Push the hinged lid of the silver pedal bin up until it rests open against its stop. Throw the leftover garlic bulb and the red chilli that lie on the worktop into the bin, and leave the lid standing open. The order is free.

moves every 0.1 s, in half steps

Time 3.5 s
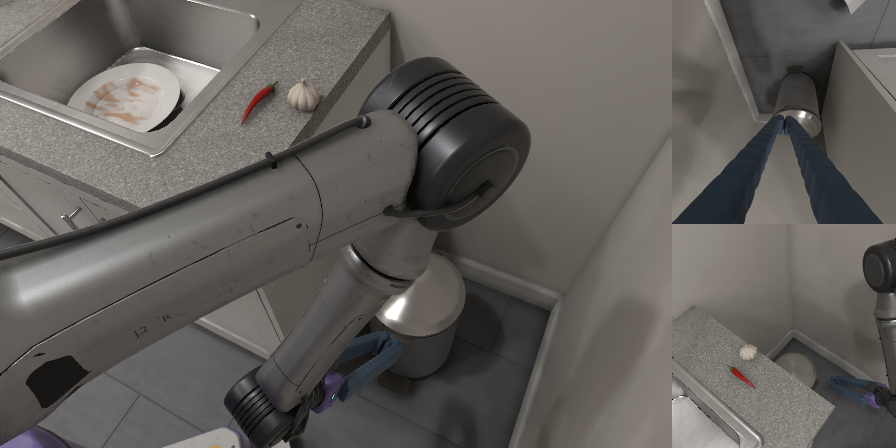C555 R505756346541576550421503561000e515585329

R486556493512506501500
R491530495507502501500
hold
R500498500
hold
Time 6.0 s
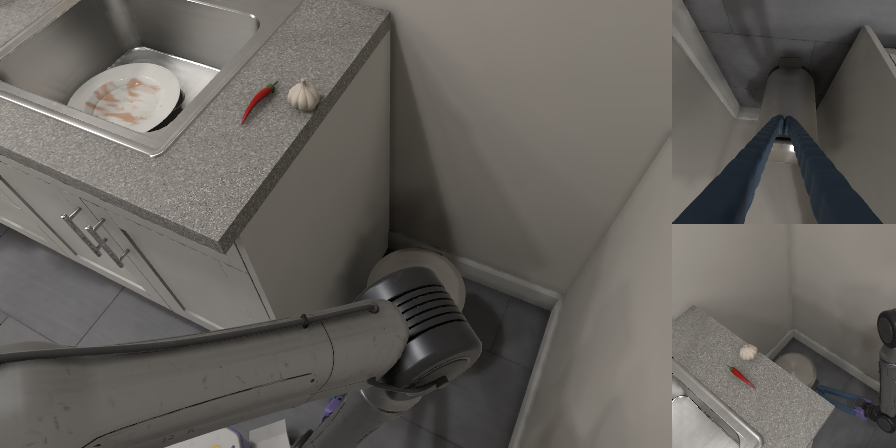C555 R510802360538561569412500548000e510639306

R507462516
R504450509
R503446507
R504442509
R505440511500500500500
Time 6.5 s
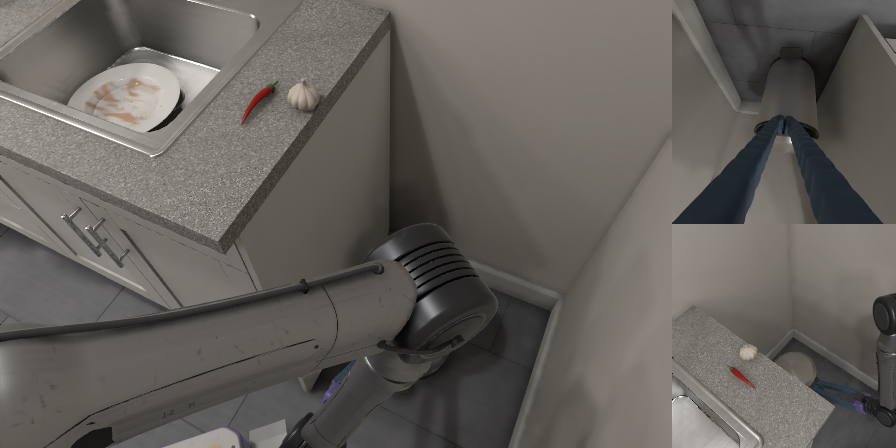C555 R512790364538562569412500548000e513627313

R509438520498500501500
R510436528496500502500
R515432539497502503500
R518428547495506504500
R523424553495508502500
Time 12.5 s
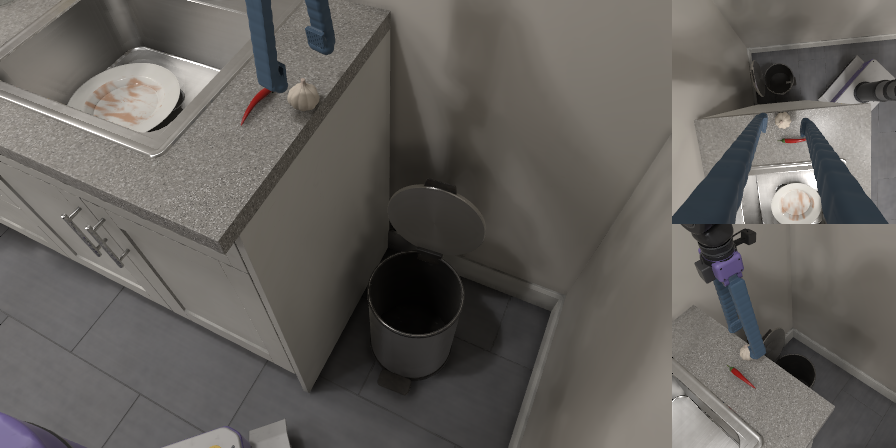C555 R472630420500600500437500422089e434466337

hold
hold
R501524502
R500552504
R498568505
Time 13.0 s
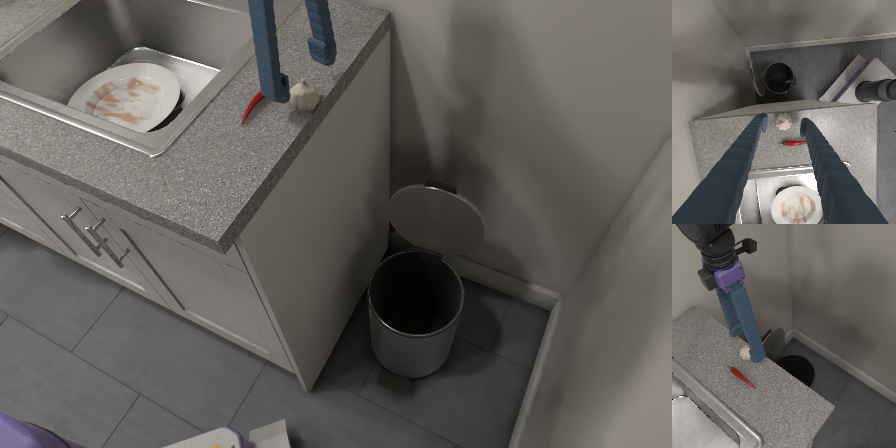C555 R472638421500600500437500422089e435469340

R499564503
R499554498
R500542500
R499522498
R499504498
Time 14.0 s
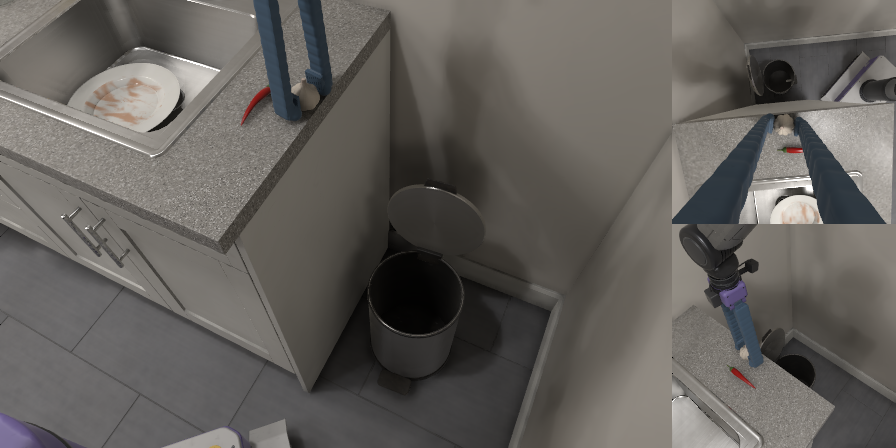C555 R471650422500600500437500422053e437475346

hold
hold
R499494498500500500492
R499478498
R502456499
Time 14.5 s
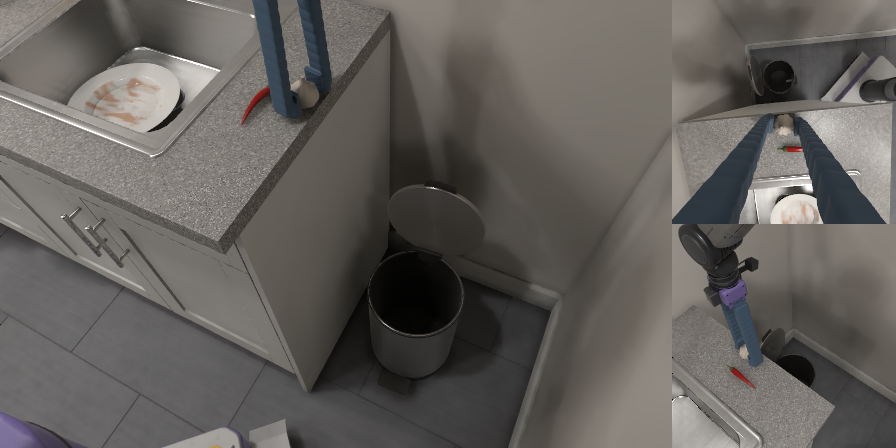C555 R471647422500600500437500422053e437474345

R501438497
R501430497
R499434498
R499448498
R503470501
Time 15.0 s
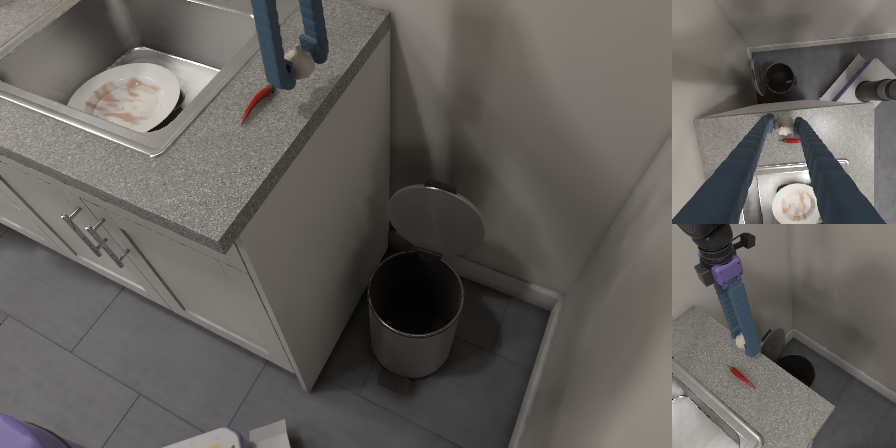C555 R471632421500600501437501422053e434467338

hold
hold
R499498498
hold
hold
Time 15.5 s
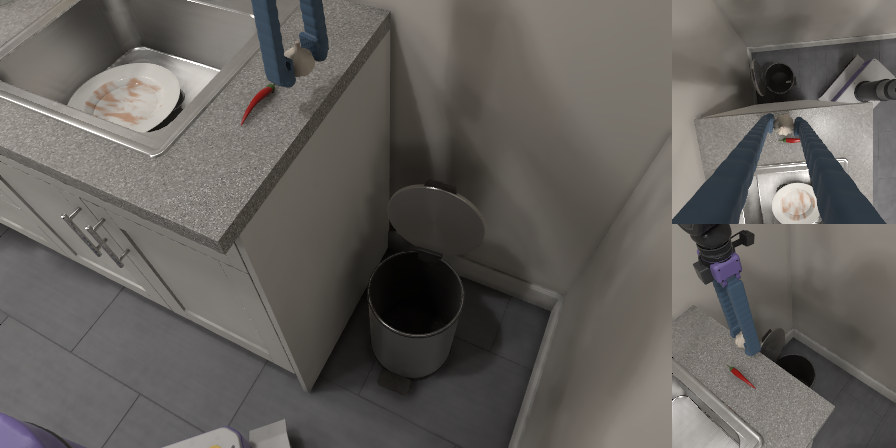C555 R472631422500600500437500422053e434467338

R499498498
hold
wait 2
R524498485504504498500
R553500472507510497500
R576506460512514497500
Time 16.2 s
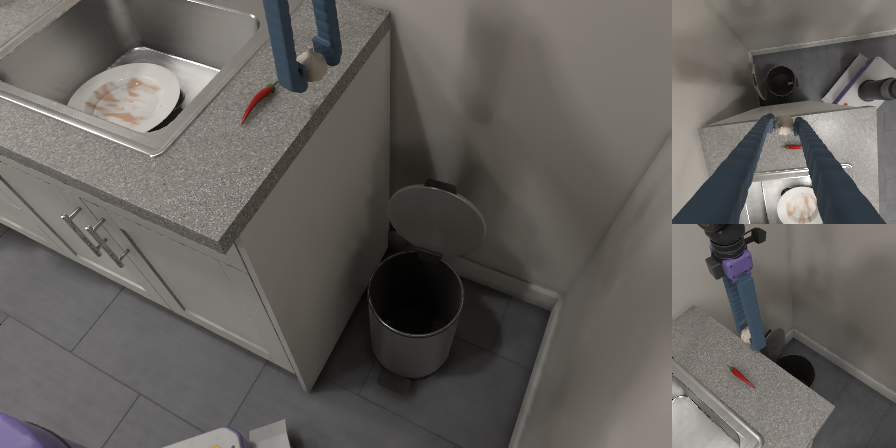C555 R479632418501600504433504426053e436466335

R586518456511514495500
R584538457509514492500
R578556459507514490500
R565572465506512493500
R555584472504510494500
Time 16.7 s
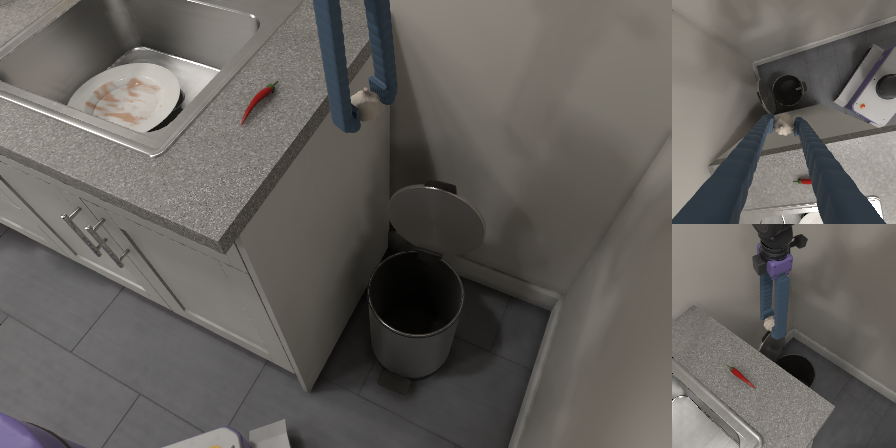C555 R500647407506599512425512435053e448467330

R542594477504508494500
R531596480502506495500
R525598482501504497500
R520602485499504498500
R517604488
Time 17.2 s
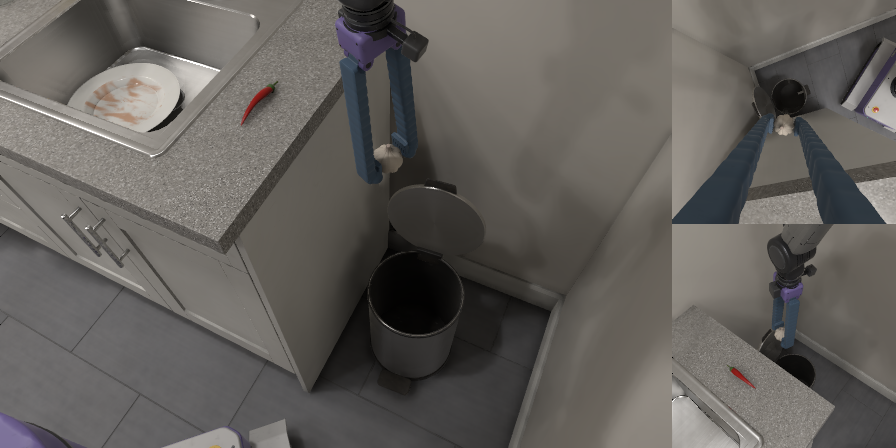C555 R508672403508599512422514439053e460481339

R517602488501504497500
R519602488502504499500
R517604488
R516602491500502500500
R516602491
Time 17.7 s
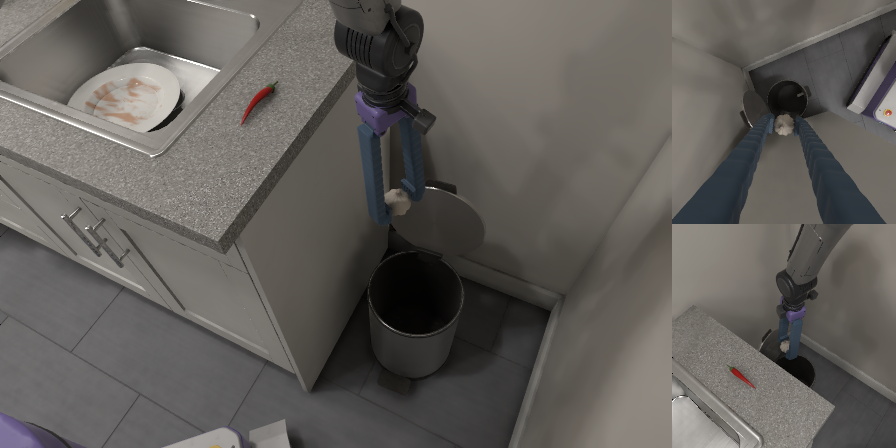C555 R513705401508599511420513441053e472502348

R518602490501504497500
R518602490502504499500
R516602491500502500500
R516604493500502500500
R516604493
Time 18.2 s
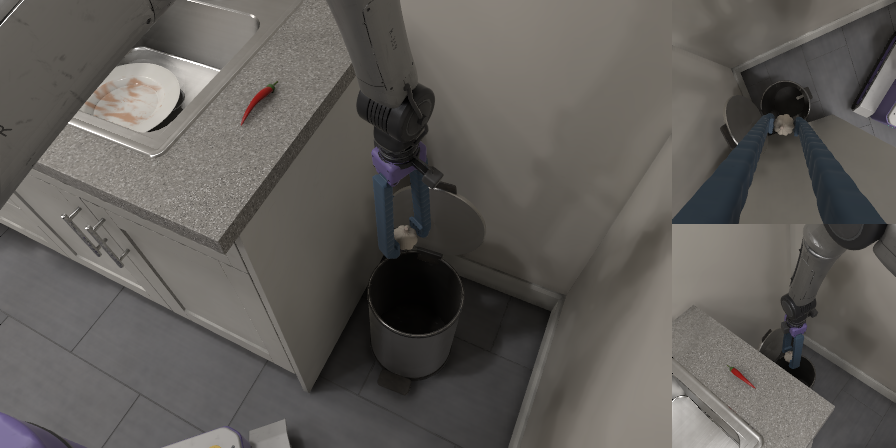C555 R517731399507599510419511443053e482527355

R516602491501504497500
R516602491500504500500
R516602493
R515602495502502499500
R514602496501502497500
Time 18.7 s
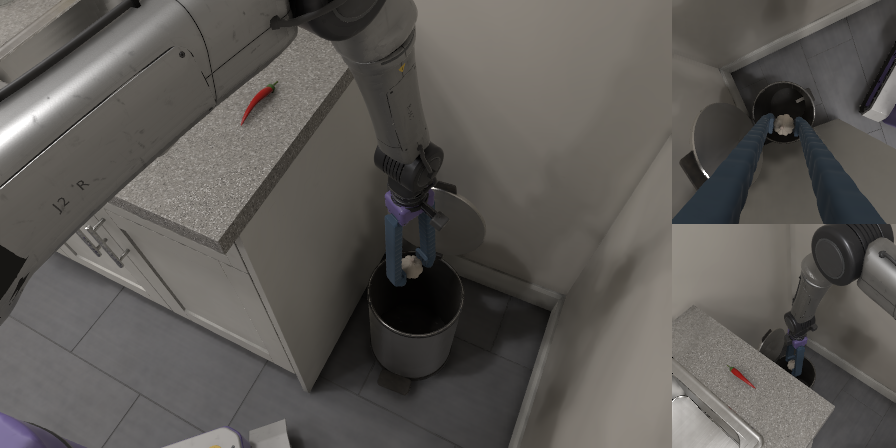C555 R522763397506599508417509445053e489555358

R513604499501502497500
R513604499
R512604501
R511604504
R509602505501502497500
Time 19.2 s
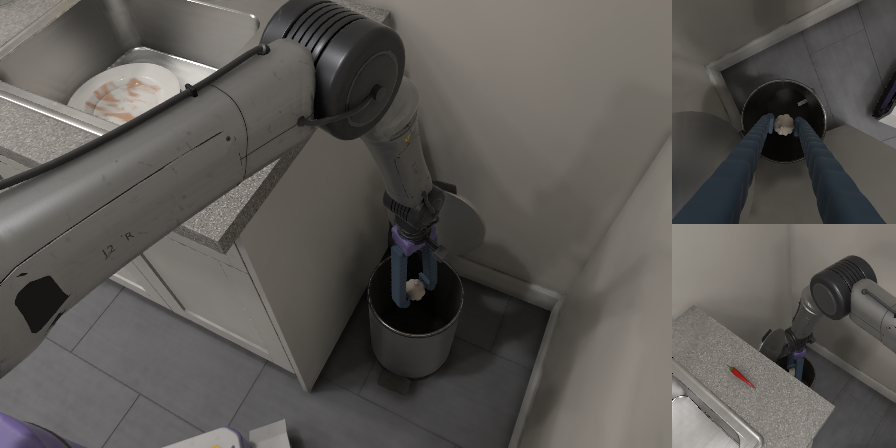C555 R525790397506600507417509445053e490585358

R507594506
R505576507
R504554505504500498532
R502526504
R501506502
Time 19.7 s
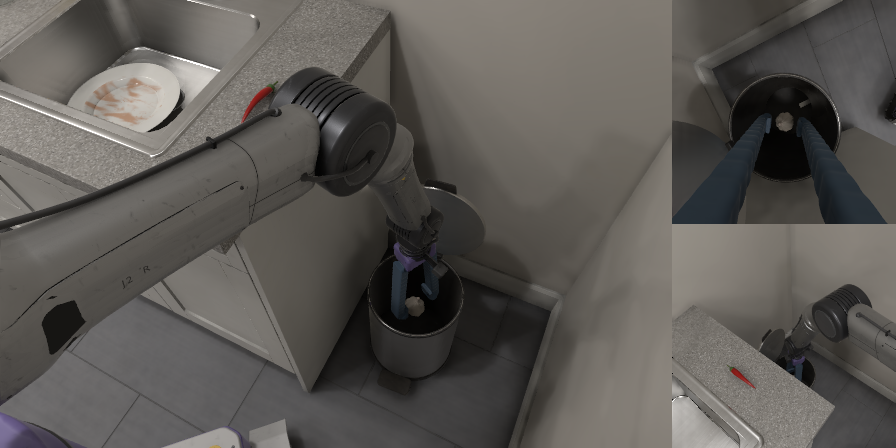C555 R526809398506600507416509446082e488606356

hold
hold
hold
R501468497501498497500
R502438495
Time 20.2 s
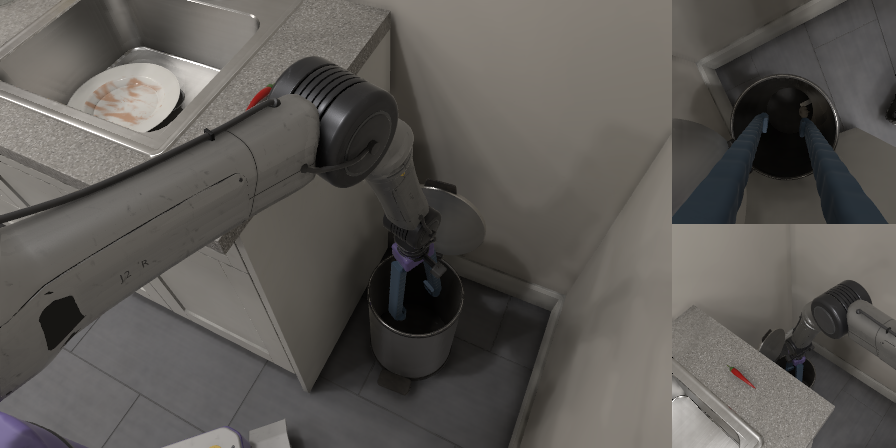C555 R526805398507599509417511446085e489603356

R498410495500500500500
R492400492498504501496
R489392494497506503500
R487392495495508504495
R486392497496512506500
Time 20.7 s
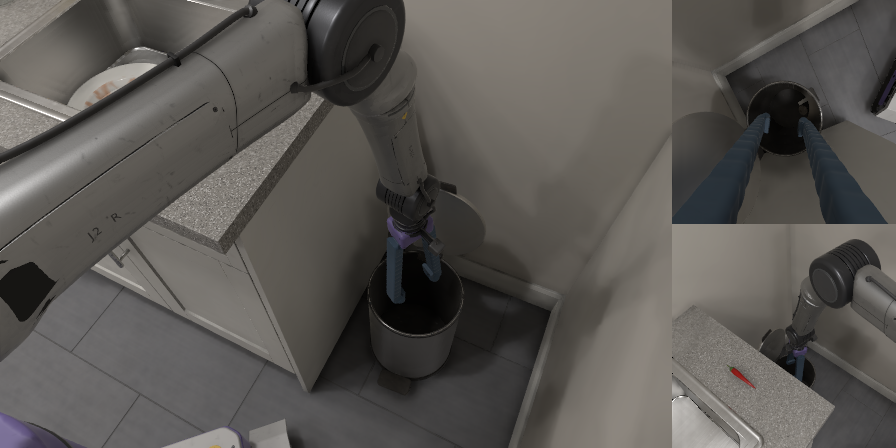C555 R524777397508599508414511450076e490574359

R484390498494514507494
R482392499494516507500
R482392499494520507493
R480392500492522508500
R481392502493522510495
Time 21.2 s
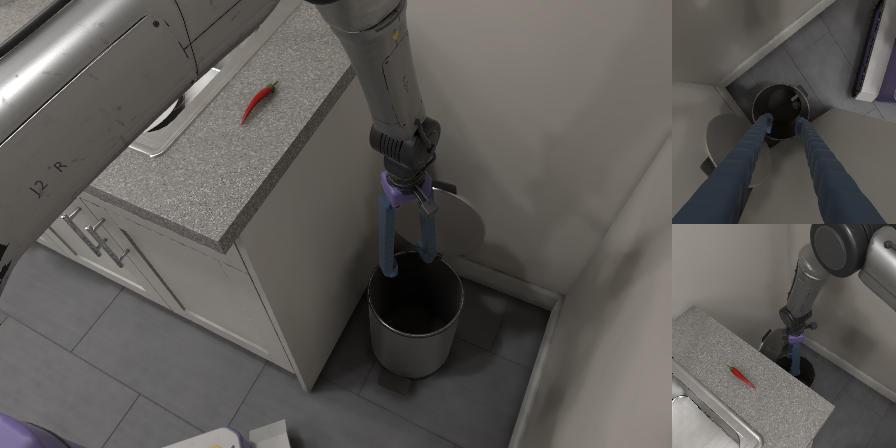C555 R518748396504600504406506466059e486546359

R481392502493522510500
R481390502494522507495
R481392502493522505500
R484392503492520506497
R484392503492520508500
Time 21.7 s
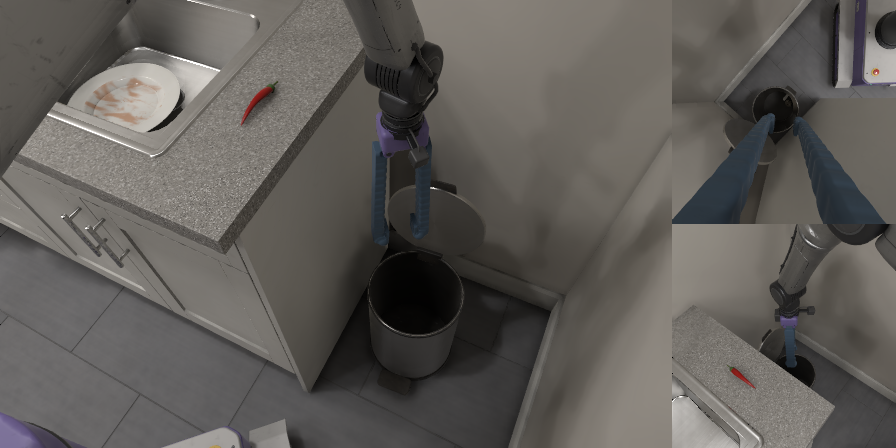C555 R513719397500600499401500485050e479522355

R486392502494520507500
R485392500493518505500
R486392502493518505496
R486392502493518505500
R487392501493518503500
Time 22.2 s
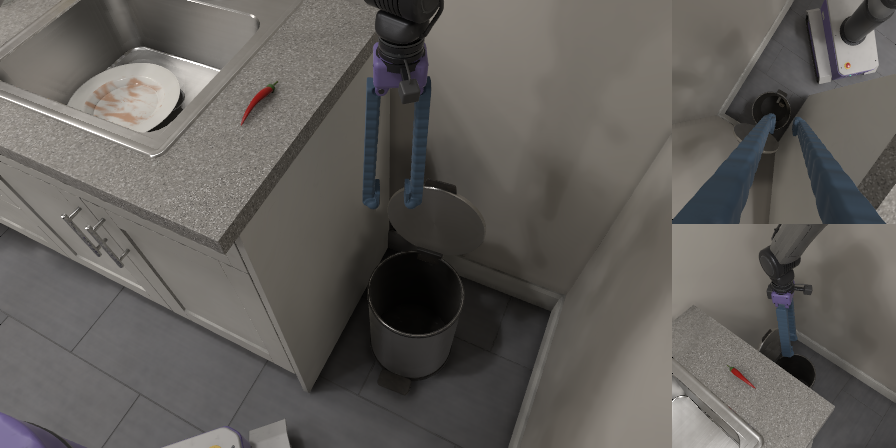C555 R509690397497600496400497503046e471502349

R487392501493516503500
R486392502493516505500
R486392502493516505500
R486394502493516503500
R479396507493518503500
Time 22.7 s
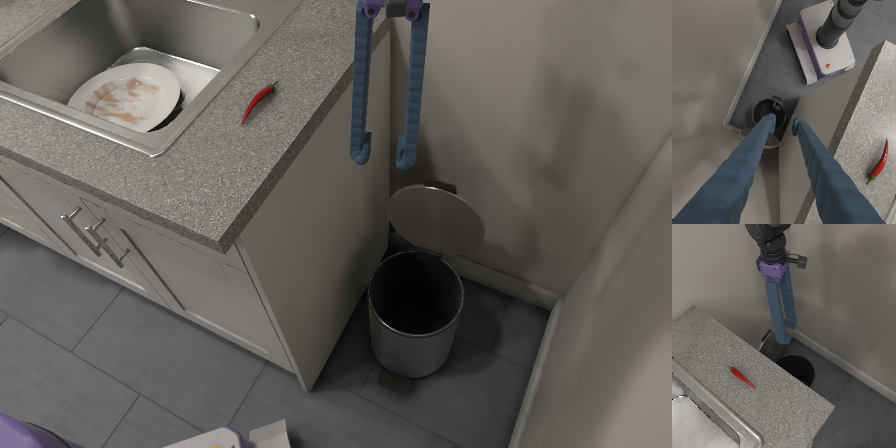C555 R505661398494599491402496519046e463487342

R470398511495518502500
R460402518494520501500
R447410523494520501500
R435426531496520500500
R425436537497520499500
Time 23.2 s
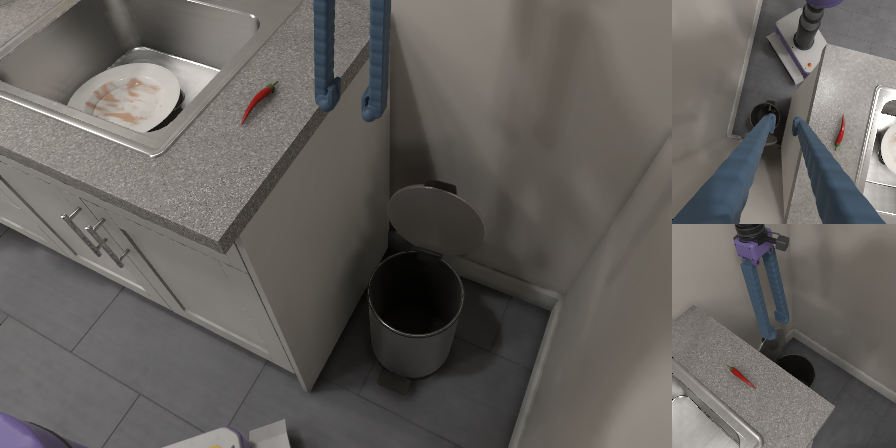C555 R490637405493599489407498537046e451475339

R415452541497520499500
R413468545499520498500
R409482546500518500500
R407490547502516499500
R410500548502514499500
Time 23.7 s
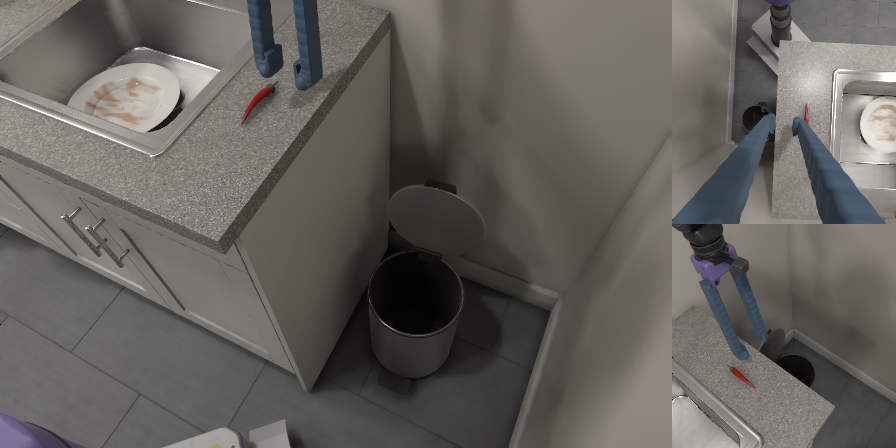C555 R465631417495599489415501553046e436471342

R413508545503514501500
R431508537504512500500
R454506524504508500500
R476502510
R495500502
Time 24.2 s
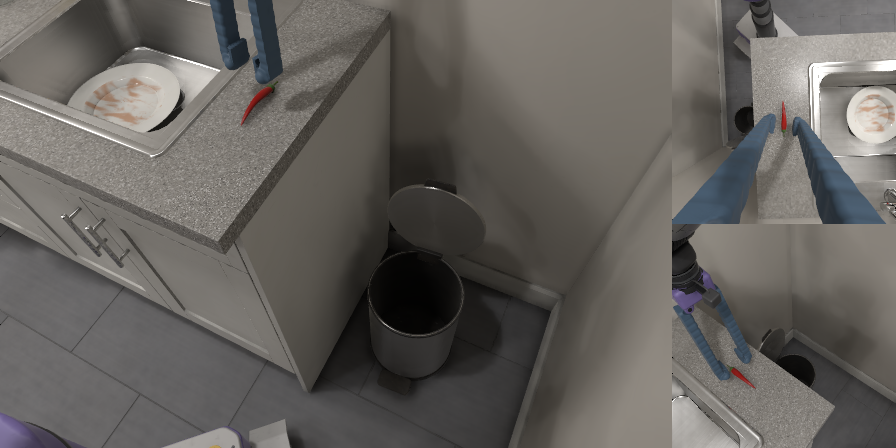C555 R451634425495600491419502559046e427472346

hold
hold
R503518501504492500497
R503542503506486499496
R500556500505486498500
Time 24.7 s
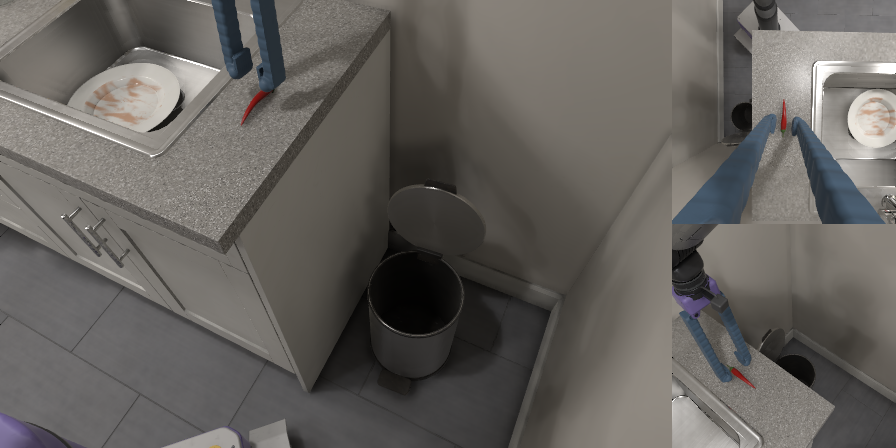C555 R452640425496600494415500553042e428473347

R500556500505488498500
R499548498
R501536497
R499520498
hold
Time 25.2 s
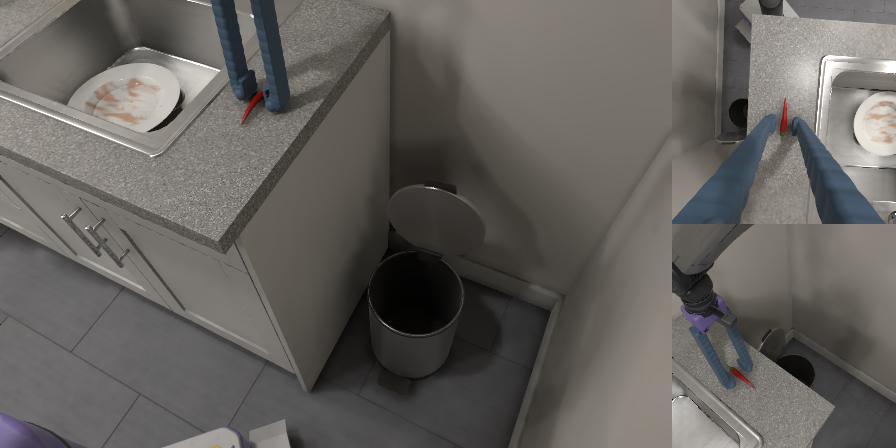C555 R452650425497600496413500550042e428476350

hold
R499502498500498500490
R499502498501498502490
R499502498501500502490
R498502501500500500475
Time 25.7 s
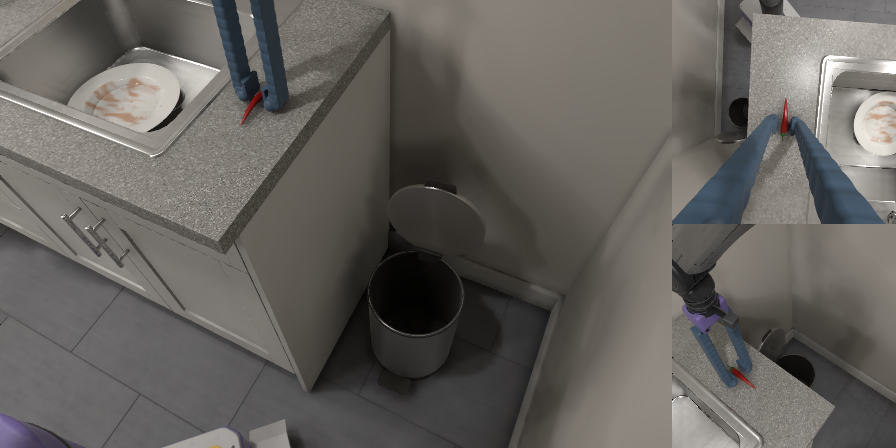C555 R452650425497600496413500550028e428476350

hold
hold
R499502498499500503500
hold
R499492498
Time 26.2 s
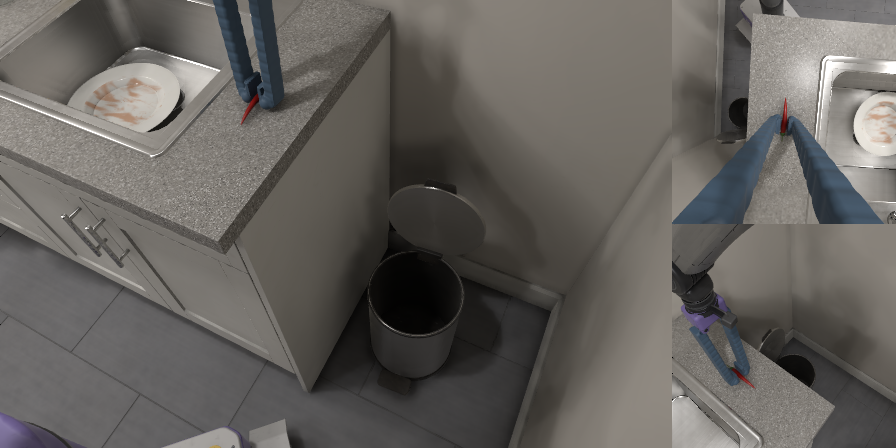C555 R452650425497600496413500549014e428476350

R500472500
R503448501
R503430501
R503430501
R502442499
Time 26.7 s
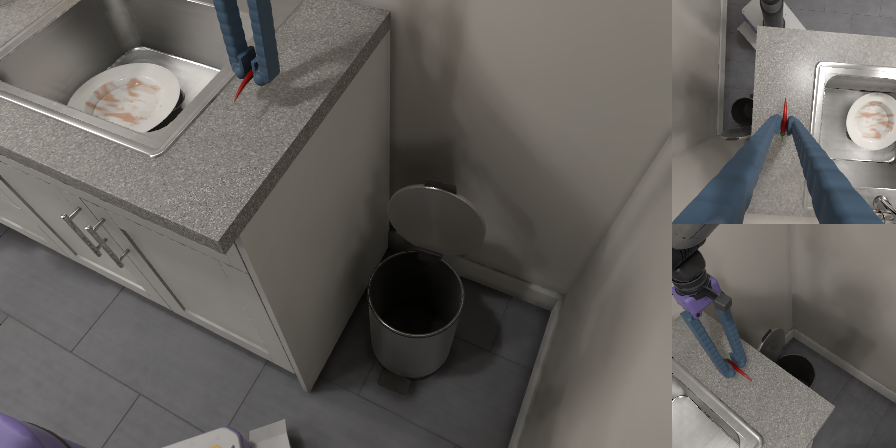C555 R452635426497600496413499549014e427471345

R502460499
hold
R500494500
R500498500
hold
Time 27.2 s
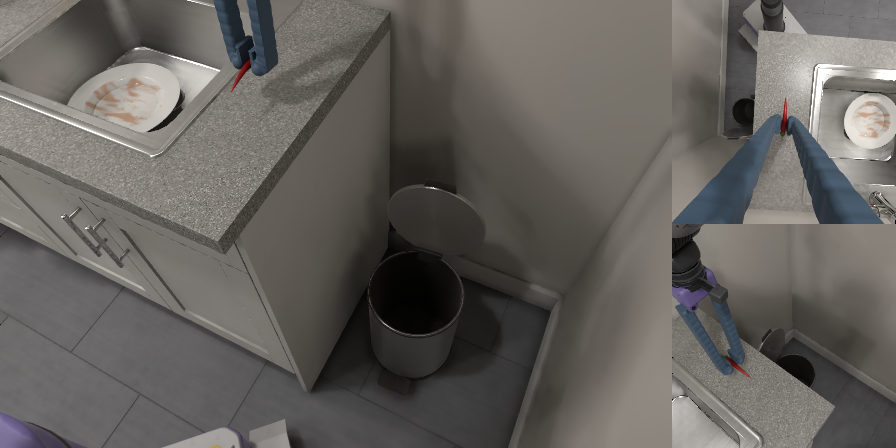C555 R452632426497600495413499549014e426469344

R514494492500502500500
R535490480497506499500
R560486467496510500500
R582488458494514501500
R594494455494516501500
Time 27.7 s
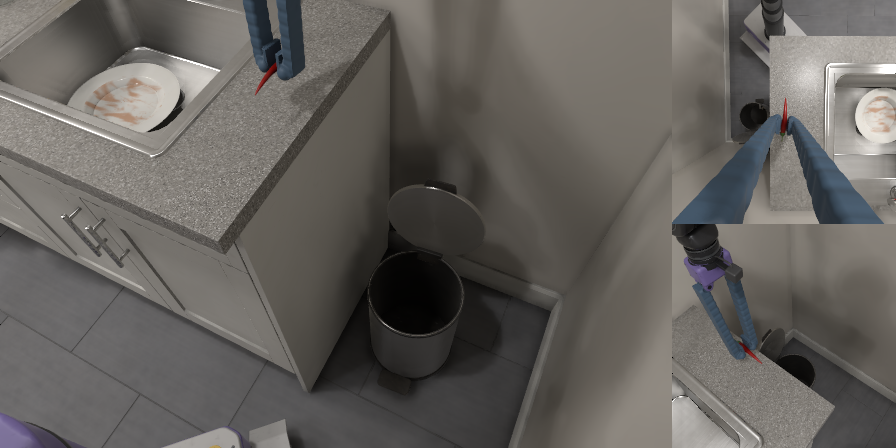C555 R464630420496600493417500555014e433469341

R595504452494516501500
R591518454494516501500
R590530456493514499500
R585546459493514499500
R575560463495514498500
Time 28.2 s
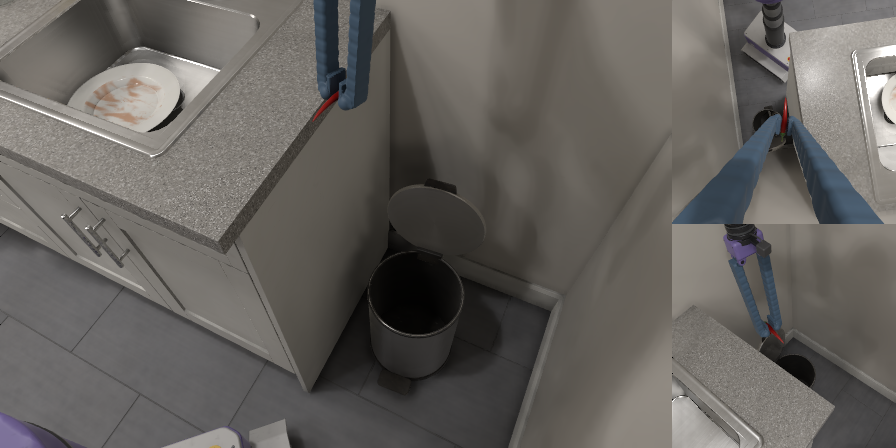C555 R491639407491599488427502568014e450477341

R565572469497510499500
R557580475499508498500
R548588479499508498500
R538594483499506498500
R532598488501504497500
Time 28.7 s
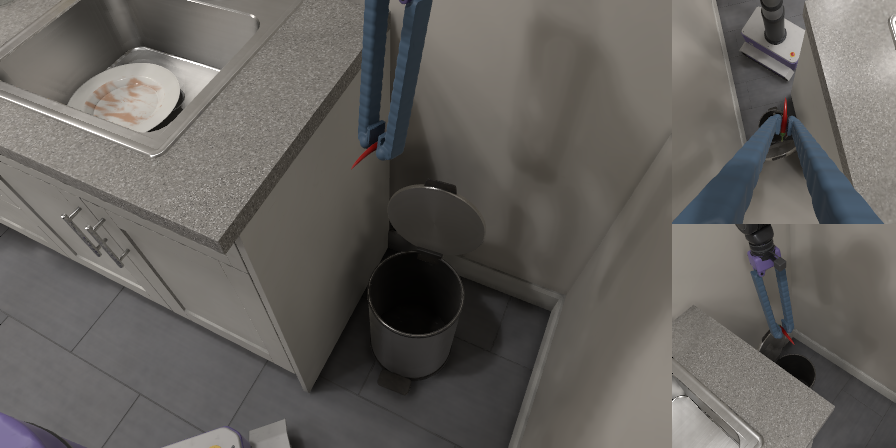C555 R505664401489598486432503573014e464492346

R525598491503504497500
R523598492503504497500
R523600492503504497500
R523602492
R521600493505502496500
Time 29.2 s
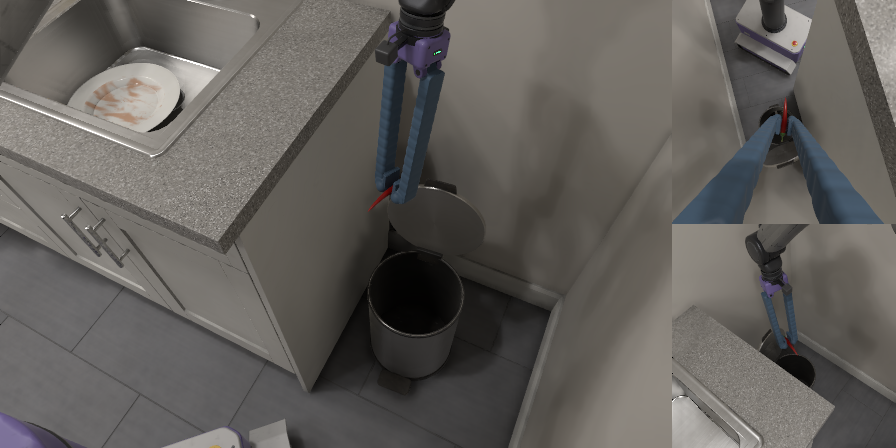C555 R511692400490599487435503576014e474510352

R521598493506502493500
R521600493506504493500
R521600493507504495500
R519602494507502495500
R517600495508502492500
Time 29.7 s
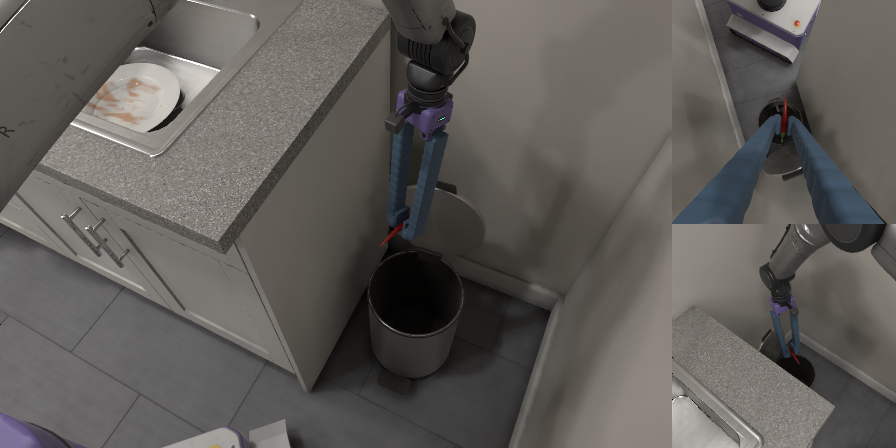C555 R517718398492599491437502577014e482528356

R517600495509502492500
R517600495509502492500
R515602495509502492500
R514602496509502492500
R515602495511502491500
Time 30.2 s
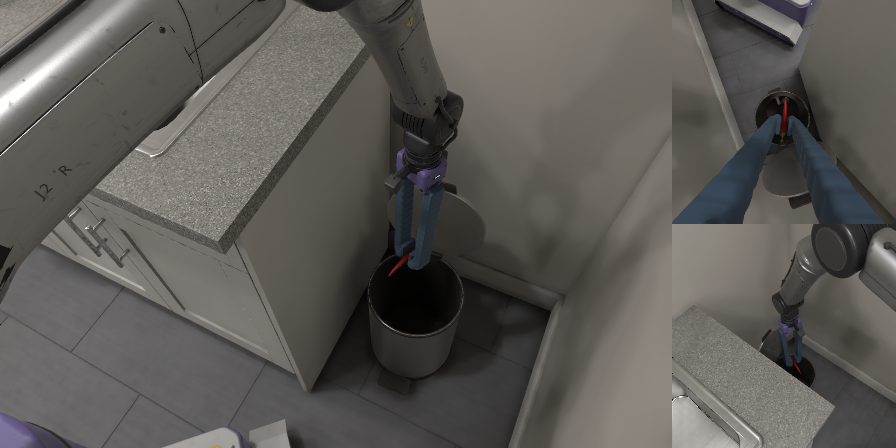C555 R521749397499600498438500579014e487548358

R515600495511502491500
R514602498511502491500
R512602501509502492500
R512602503508502492500
R512602503508500492500
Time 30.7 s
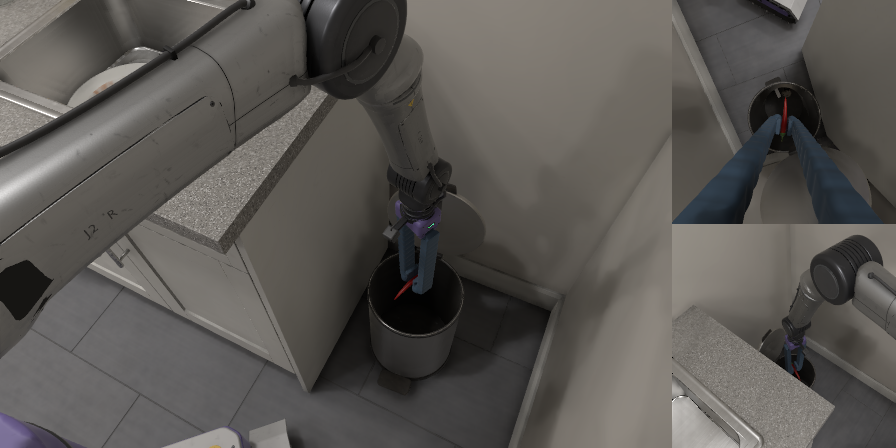C555 R525778397504600505440499580014e490572358

R510602502506500493500
R509600505
R510598507505500496500
R507586506
R504566505
